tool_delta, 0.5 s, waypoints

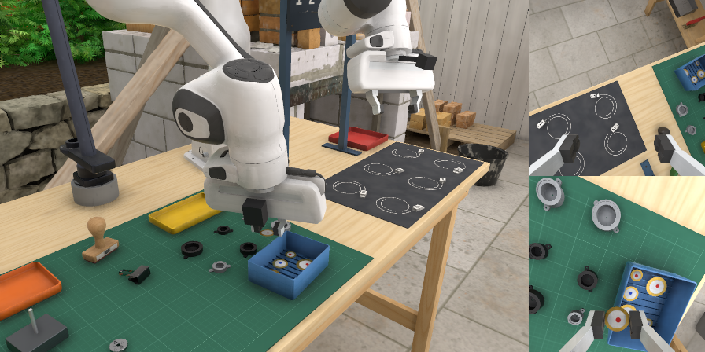R 6 380 652, 10 98 17, 94 -4 -34, 26. L 270 230 876, 11 89 -44, -90 -10 -42, 80. Camera 453, 0 40 92, 100 0 0

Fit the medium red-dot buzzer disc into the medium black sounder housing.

R519455524508486474490 L500500500
